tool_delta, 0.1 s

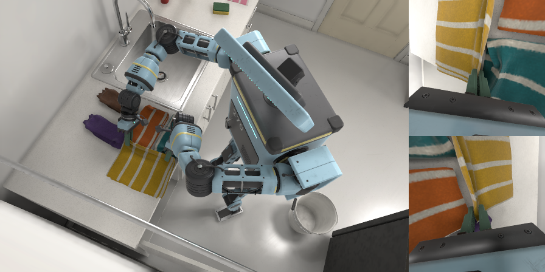R -249 1231 544, -8 83 -55, -32 -55 -77, 10. L -72 1239 475, -31 85 -43, 33 52 79, 2. Base. Camera 2173, 7 90 43, 100 -7 0

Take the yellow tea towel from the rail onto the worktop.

R500500500500500500495 L498502500500500500498 B500500500
